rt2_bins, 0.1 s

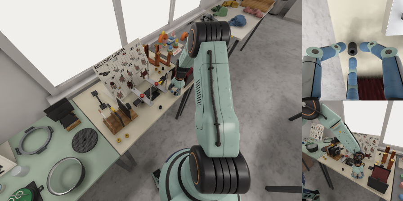R 468 -255 28, 0 0 -100, 97 -23 0, 31, tips 0 -24 146, 20 12 146, -20 12 147. Base. Camera 33 177 771, 50 -26 -83, -46 -89 0

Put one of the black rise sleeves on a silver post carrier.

0 128 128 127 128 128 128 198 128 128 128 128 128 128 128 128 128 128 128 128
